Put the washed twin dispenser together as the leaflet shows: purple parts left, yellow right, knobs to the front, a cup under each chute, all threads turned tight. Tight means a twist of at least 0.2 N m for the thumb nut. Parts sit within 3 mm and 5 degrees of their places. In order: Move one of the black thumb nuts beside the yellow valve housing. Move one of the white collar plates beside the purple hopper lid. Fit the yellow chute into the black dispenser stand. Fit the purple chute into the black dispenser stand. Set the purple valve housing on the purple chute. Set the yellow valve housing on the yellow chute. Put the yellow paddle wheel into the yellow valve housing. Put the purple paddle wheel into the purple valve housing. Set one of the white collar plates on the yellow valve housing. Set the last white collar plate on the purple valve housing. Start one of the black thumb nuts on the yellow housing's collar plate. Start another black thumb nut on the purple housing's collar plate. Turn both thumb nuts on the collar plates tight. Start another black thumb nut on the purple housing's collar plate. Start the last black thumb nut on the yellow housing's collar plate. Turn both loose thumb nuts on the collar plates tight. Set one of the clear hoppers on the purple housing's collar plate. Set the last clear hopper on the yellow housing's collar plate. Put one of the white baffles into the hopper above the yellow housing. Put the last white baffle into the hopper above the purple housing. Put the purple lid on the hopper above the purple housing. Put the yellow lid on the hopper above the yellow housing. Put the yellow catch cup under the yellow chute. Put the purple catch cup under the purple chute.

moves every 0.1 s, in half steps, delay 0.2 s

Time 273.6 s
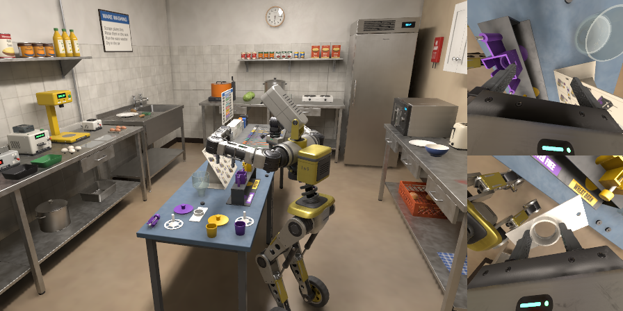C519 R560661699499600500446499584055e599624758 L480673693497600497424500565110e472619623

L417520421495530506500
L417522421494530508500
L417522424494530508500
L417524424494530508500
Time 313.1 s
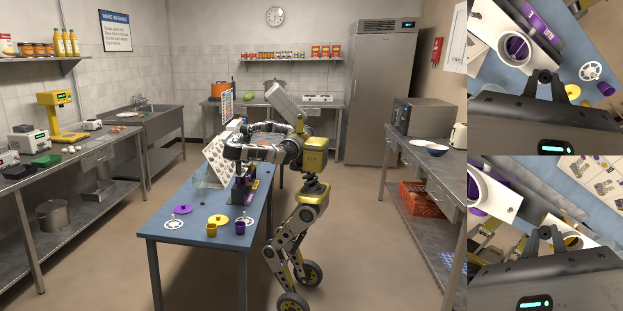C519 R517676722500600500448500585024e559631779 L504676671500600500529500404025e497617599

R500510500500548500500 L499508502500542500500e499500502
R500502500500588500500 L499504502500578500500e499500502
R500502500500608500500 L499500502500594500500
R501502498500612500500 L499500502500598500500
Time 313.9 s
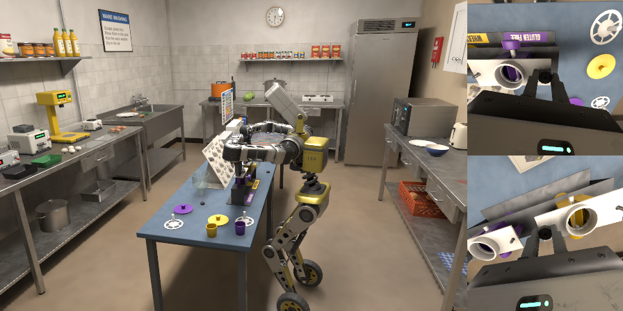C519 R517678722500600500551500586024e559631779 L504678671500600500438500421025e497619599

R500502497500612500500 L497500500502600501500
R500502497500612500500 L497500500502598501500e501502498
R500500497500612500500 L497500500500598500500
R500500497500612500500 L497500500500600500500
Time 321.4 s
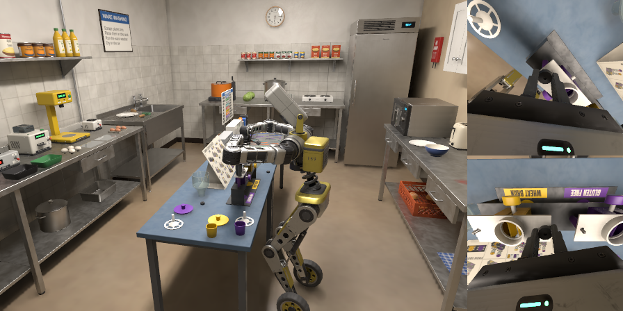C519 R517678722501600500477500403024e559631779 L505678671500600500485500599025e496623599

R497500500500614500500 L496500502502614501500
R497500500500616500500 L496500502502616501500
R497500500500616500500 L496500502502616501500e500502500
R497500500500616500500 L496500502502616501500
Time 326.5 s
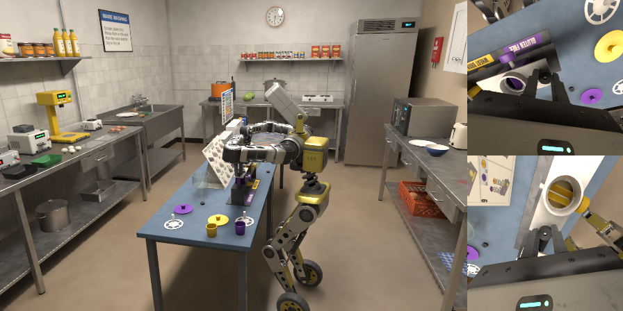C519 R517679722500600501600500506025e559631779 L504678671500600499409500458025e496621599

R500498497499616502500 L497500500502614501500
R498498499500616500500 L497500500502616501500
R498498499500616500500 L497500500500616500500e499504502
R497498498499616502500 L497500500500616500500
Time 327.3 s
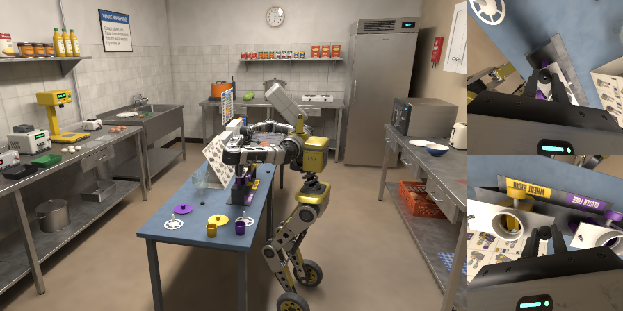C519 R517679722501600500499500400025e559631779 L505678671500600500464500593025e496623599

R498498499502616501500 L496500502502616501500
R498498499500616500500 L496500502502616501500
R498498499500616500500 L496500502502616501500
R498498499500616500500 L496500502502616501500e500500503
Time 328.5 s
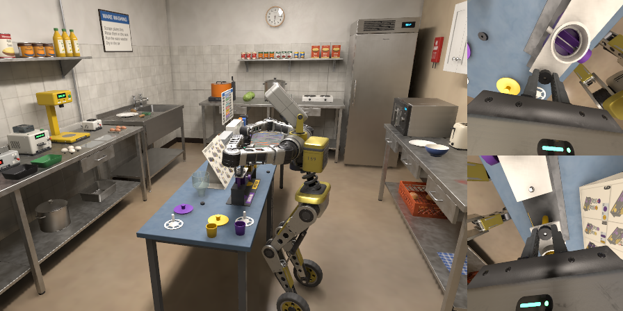C519 R517679722500600500404500527025e560628779 L504679671500600500599500511025e495626600

R500500500500384500500 L499500502500384500500
R500502500500384500500 L500500500500384500500
R500502500500386500500 L500500500500386500500
R500500500500386500500 L500500500500386500500e502490501
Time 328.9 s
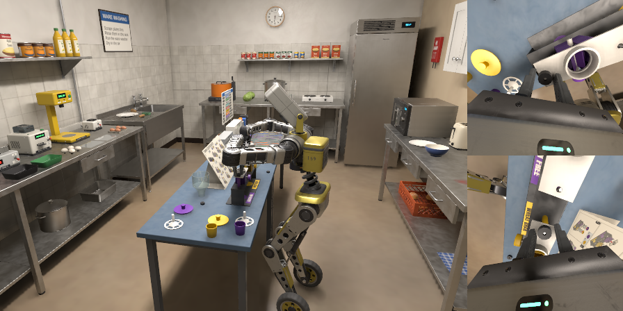C519 R517678722500600500413500450037e560629779 L504678671500600500562500579036e496625599

R500500500500384500500 L501500498500384500500
R500500500500384500500 L501500498500384500500
R500500500500384500500 L500500500500384500500
R500500500500384500500 L500500500500384500500e502490501
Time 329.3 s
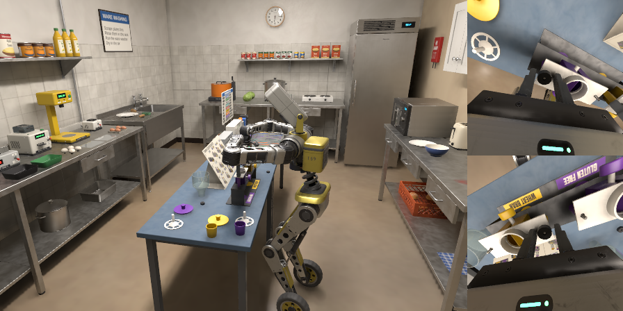C519 R517679722500600500483500402037e559630779 L504678671500600500479500598036e496624599

R500500500500384500500 L500500500500384500500
R500500500500384500500 L500498500498386499500
R500500500500384500500 L500500500498386499500
R500500500500386500500 L500500500500384500500e502492501
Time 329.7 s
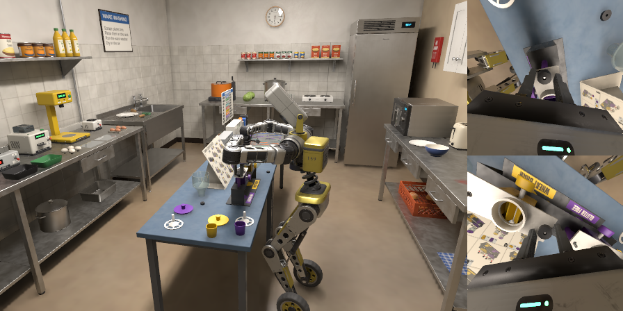C519 R517679722500600500565500424037e559631779 L504678671500600500412500547036e496623599

R500500500500386500500 L500500500500384500500
R500500500500384500500 L500500500500384500500
R500500500500384500500 L500500500500384500500e502490501
R500500500501384498500 L500500500500386500500
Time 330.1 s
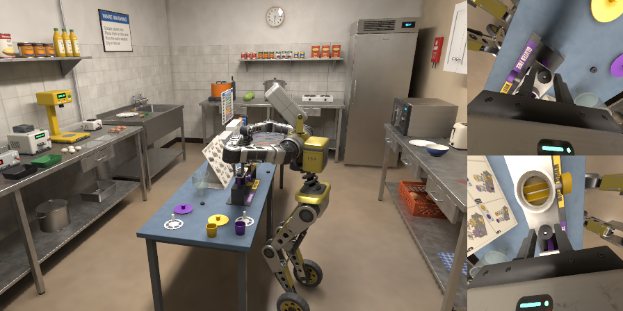C519 R517679722500600500600500501037e559632779 L504678671500600500408500462036e496622599

R500500500501384498500 L500500500500386500500
R500500500498384499500 L500500500500384500500
R500500500498386499500 L500500500500384500500e502492501
R500500500500386500500 L502500501500386500500
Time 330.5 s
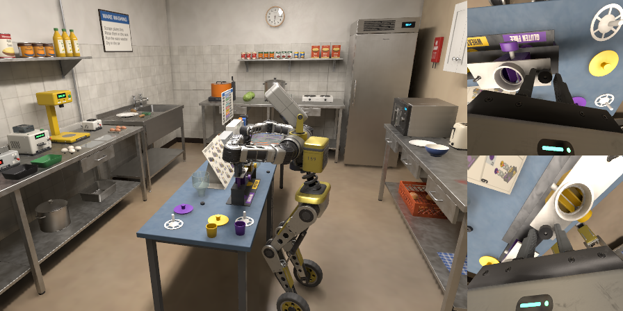C519 R517679722500600500563500577037e559632779 L504679671500600500470500405036e496620599

R500500500500384500500 L500500500500386500500
R500500500500384500500 L500500500500384500500
R500500500500384500500 L500500500500384500500e502490501
R500500500500400500464 L500500500500400500464
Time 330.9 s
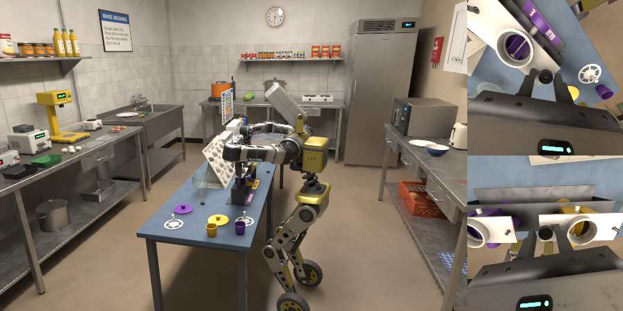C519 R517679722500600500481500598037e559633779 L504679671500600500554500416036e496619600

R500500500500482500500 L500498500500482500500
R500500500500568500500 L498500503503568500500
R500500500500608500500 L498500503503608500500e500506497
R500500500500616500500 L499500502502616501500
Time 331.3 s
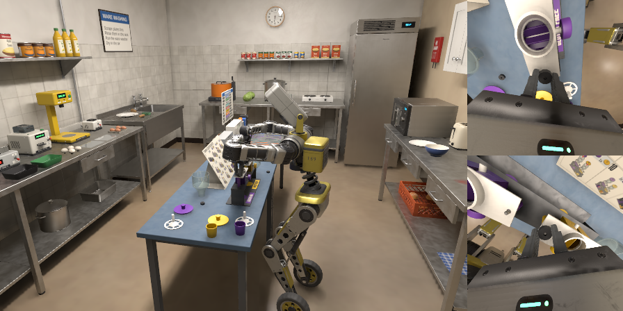C519 R517679722500600500466500594025e559633779 L504678671501600500567499426025e497619599

R501500498500616500500 L499500502502618501500
R501500498500616500500 L499500502502618501500e500504500
R501500498500616500500 L499500502502618501500
R498500499500616500500e498492499 L499500502500618500500
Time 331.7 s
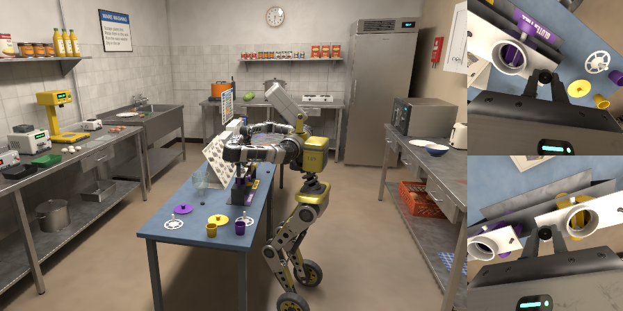C519 R517679722500600500560500580025e559633779 L504678671500600500475500403024e496620599

R498500499500614500500 L499500502500616500500
R498500499500614500500 L499500502500616500500
R498500499500616500500 L499500502500616500500
R498500499500616500500 L499500502500616500500e500502500
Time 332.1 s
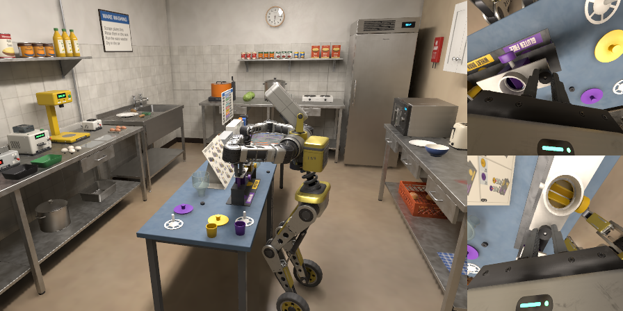C519 R517679722500600500599500517024e559632779 L504679671500600500415500448024e496621599

R498500499500616500500 L497500500500614500500
R498500499500616500500e500494500 L497500500500614500500
R498500499500616500500 L497500500500616500500
R498500499500616500500 L497500500500616500500
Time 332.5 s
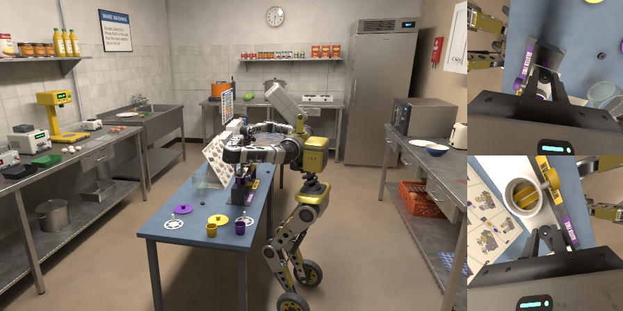C519 R517679722500600500576500435024e560631779 L505679671500600500405500532024e496622599

R498500499500616500500 L497500500500616500500
R498500499500616500500 L497500500500616500500e501502496
R498500499500616500500e500494500 L497500500500614500500
R498500499500616500500 L496500502500614500500
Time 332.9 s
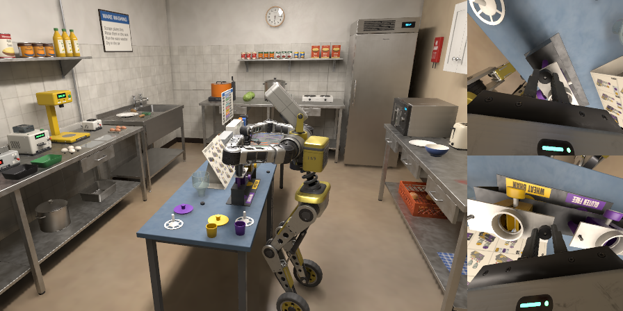C519 R517679722500600500499500400024e560631780 L505679671500600500464500593024e496623599

R498500499501616498500 L496500502500616500500
R498500499501616498500 L496500502500616500500
R498500499500614500500 L496500502502616501500
R498500499500614500500 L496500502503616500500
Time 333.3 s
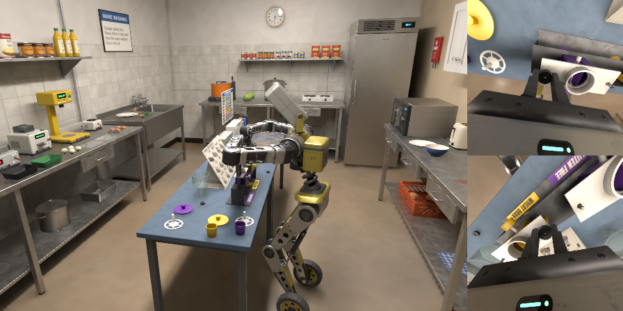C519 R517679722500600500416500446024e560630780 L505679671500600499558500582024e496624599

R498500499500616500500 L496500502503616500500e502498497
R498500499500608500500e500492500 L498500503502606501500
R498500499500568500500 L498500503500566500500e498504499
L498500503500524500500
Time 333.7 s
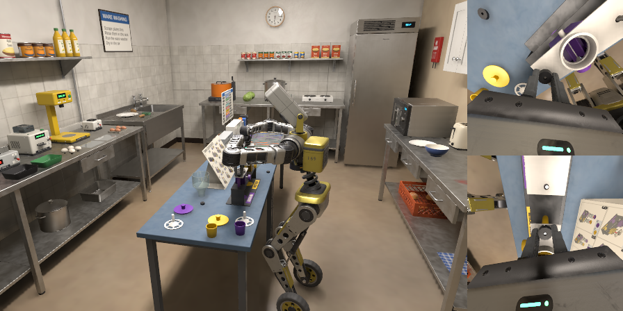C519 R517679722500600500401500517024e560629780 L505679671500600500598500521024e496624599

hold
hold
L500500500500500500500
hold
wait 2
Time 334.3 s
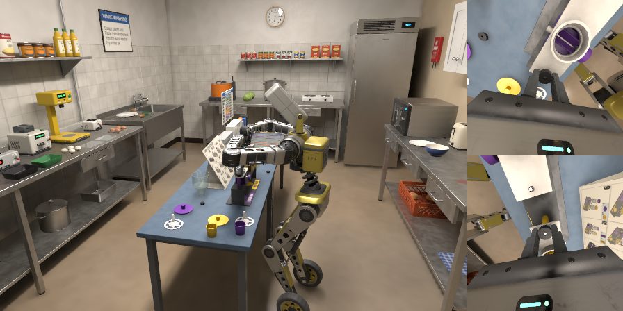C519 R517679722500600500404500527024e560629779 L505679671500600499600500510024e496626599

R498500499500452500512 L499500502503450500512
R498500499500402500500 L498500503502402501500
R500500500500384500500 L498500503500384500500
R500500503500384500500 L499500502500384500500e500492503
R499500502500384500500 L500500500500384500500
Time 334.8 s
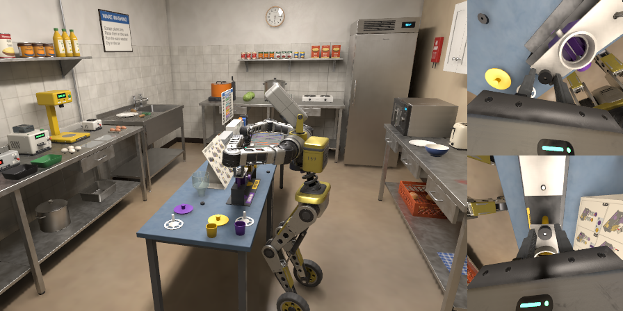C519 R517679721500600500402500481036e559630779 L504679671500600500584500554036e496626599

R500500500500384500500 L501500498500384500500
R500500500500384500500 L501500498500384500500e501494498
R500500500500384500500 L500500500500386500500
R500500500500386500500 L500500500500386500500
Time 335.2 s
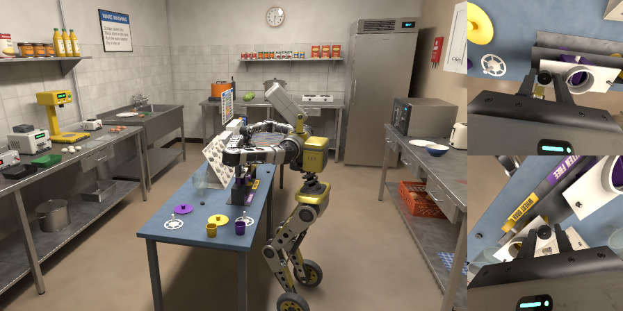C519 R517679722500600500452500412036e559631779 L504679671500600500512500599036e496624599

R500500500500386500500 L500500500500384500500e501490498
R500500500500384500500 L500500500500384500500
R500500500498384499500 L500500500500384500500
R500500500498384499500 L500500500501384498500
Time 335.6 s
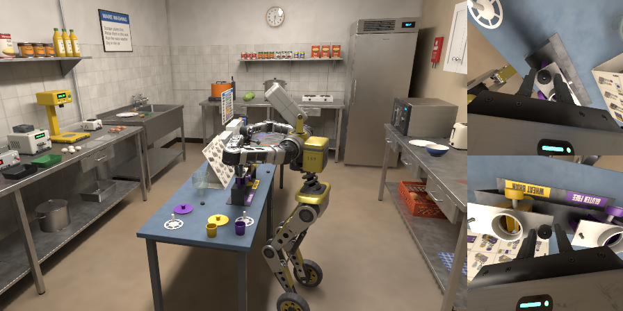C519 R517679722500600501536500407036e559631779 L504679671499600500431500573036e496623599

R500500500500384500500 L500500500501384498500e502490497
R500500500500384500500 L500500500500384500500
R500500500500386500500 L500500500500386500500
R500502500500386500500 L500500500498386499500
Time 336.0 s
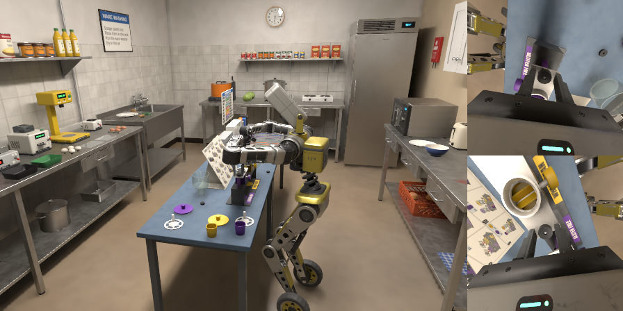C519 R517679722500600500595500469036e559632779 L504679671500600501400500494036e496621599

R500500500500384500500 L500500500498384499500
R500500500500384500500 L500500500500384500500e502490501
R500500500500384500500 L500500500500384500500
R500500500500384500500 L500500500500384500500
